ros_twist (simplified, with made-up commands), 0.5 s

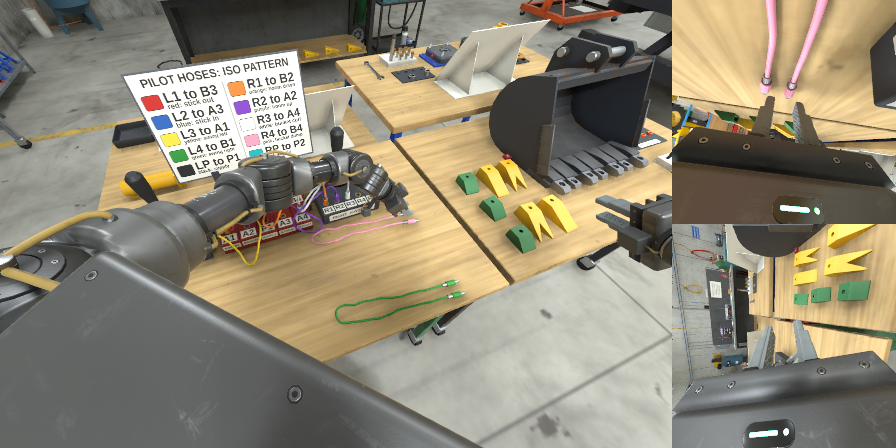R 635 -302 306, 83 35 -44, -20 -56 -81, 27. L 716 58 41, 41 -53 -74, 79 61 0, 27. Base. Head 25 53. Camera 118 32 693, 54 25 -80, 42 -91 0

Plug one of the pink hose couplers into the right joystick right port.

right_twist: {linear: {x: 0.000, y: 0.000, z: 0.000}, angular: {x: 0.00, y: 0.00, z: 0.00}}
right_gripper: {position: 0.027}
left_twist: {linear: {x: 0.002, y: 0.003, z: -0.044}, angular: {x: 0.01, y: 0.01, z: 0.03}}
left_gripper: {position: 0.027}
cmd_vel: {linear: {x: 0.000, y: 0.000}, angular: {z: 0.000}}
head: {pan: 0.00, tilt: 0.00}
